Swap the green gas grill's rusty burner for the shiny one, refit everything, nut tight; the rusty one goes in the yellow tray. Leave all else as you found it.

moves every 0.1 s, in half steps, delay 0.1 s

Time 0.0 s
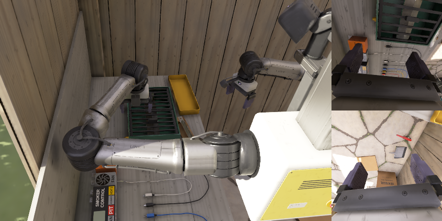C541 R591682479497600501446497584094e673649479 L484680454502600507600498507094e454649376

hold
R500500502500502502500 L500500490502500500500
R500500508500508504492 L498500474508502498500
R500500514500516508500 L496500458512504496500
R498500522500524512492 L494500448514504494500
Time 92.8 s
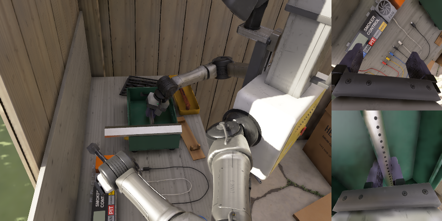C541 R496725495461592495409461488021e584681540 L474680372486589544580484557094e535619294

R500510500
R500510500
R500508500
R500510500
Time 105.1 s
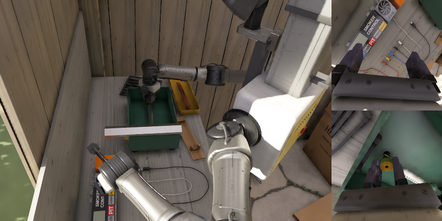C541 R494721519500600501569500428027e574688527 L475680372486589544580484557094e535619294

hold
hold
R500502500500492500500
R500500500500454500500
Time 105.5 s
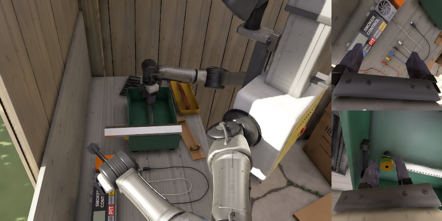C541 R494721519501600501555500417035e574689527 L475680372486589544580484557094e535619294

R500500500500414500500
R500500502500394500500
R500500500500390500500
R500498498498390500500
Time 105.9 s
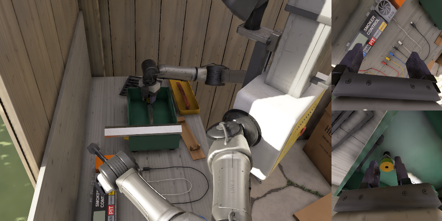C541 R494721519500600501594500465035e575684531 L475680372486589544580484557094e535619294

R500498500498390500500
R500500502500390500500
R500500500500390500500
R500500500500390500500
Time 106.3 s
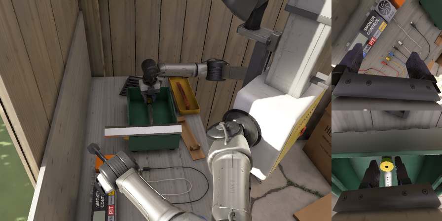C541 R494721519500600500589500546035e575680534 L475680372486589544580484557094e535619294

R500500500500390500500
R500500500500390500500e500488506
R500498500500390500500
R500500500498390500500
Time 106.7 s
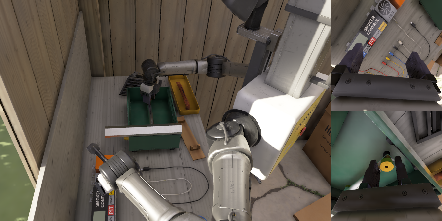C541 R494721519499600500526500596035e575676535 L475680372486589544580484557094e535619294

R500500500498390500500
R500500500500390500500
R500500500500390500500
R500500500500390500500
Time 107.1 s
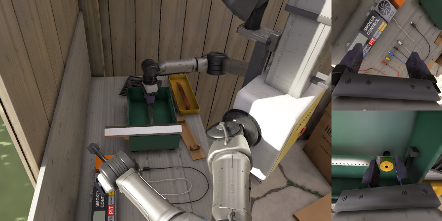C541 R494721519500600499447500585035e574672537 L475680372486589544580484557094e535619294

R500500500500390500500
R500500500500390500500
R500498500500390500500
R500498500500390500500
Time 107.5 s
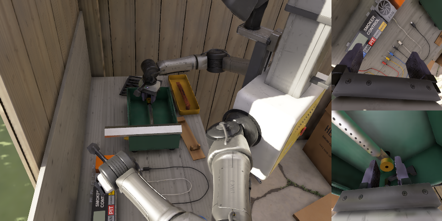C541 R494721519500600500402500518035e574669538 L475680372486589544580484557094e535619294

R500500500500390500500
R500500500500390500500
R500500500500390500500
R500500500500390500500e498496500
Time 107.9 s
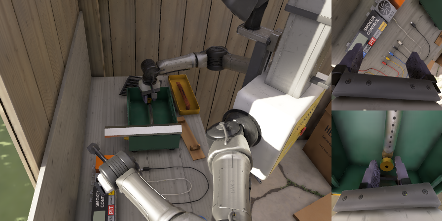C541 R495721519500600500420500440035e573666538 L475680372486589544580484557094e535619294

R500500500500390500500
R500500500500390498500
R500500500500398498500
R500500500500436500500
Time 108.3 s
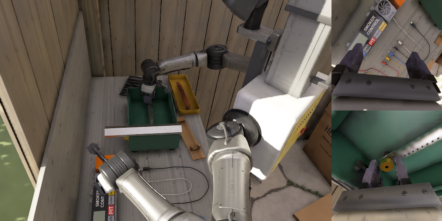C541 R494721519501600500490501401035e573664538 L475680372486589544580484557094e535619294

hold
hold
R500500500500500500500
hold
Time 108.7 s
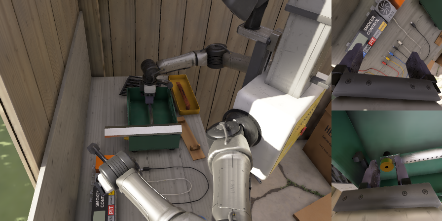C541 R495721519501600501509501400035e573664538 L475680372486589544580484557094e535619294

R500500500500500500465
hold
hold
hold
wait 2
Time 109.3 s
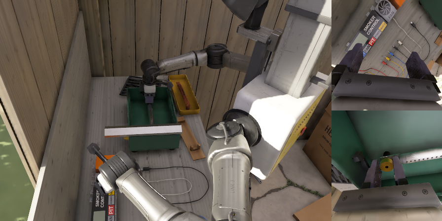C541 R495721519501600501509501400027e573664538 L475680372486589544580484557094e535619294

R500500500500508500500
R500500500500546500500
R500500500500588500500
R500500500500606500500
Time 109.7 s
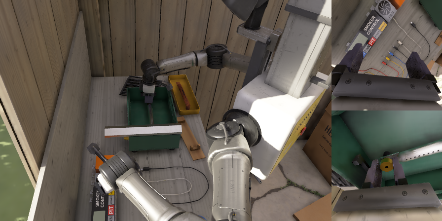C541 R495721519501600500475501403027e573665538 L475680372486589544580484557094e535619294

R500500500500608500500
R500500500500610500500
R500500500500610500500
R500500500500610500500e506516498
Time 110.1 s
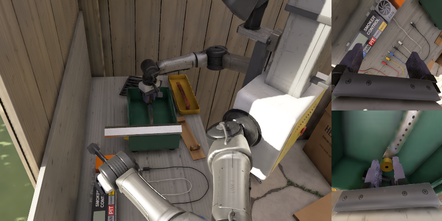C541 R494721519501600500412500452027e573667538 L475680372486589544580484557094e535619294

R500498502500610500500
R500500502500612500500
R500500502500610500500
R500498502500610500500
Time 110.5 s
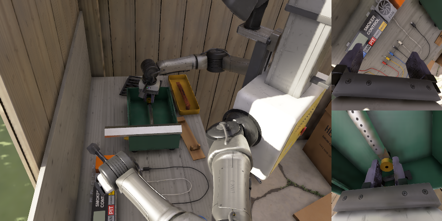C541 R494721519500600499405501532027e574670537 L475680372486589544580484557094e535619294

R500498500500610500500
R502498500500612500500
R502498500500610500500e502522494
R502498500500610500500
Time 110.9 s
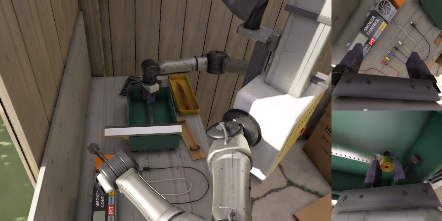C541 R494721519499600499460501592027e575674536 L474680372486589544580484557094e535619294

R502498500500610500500
R502498500500610498500
R502498500500610498500
R502498500500610500500
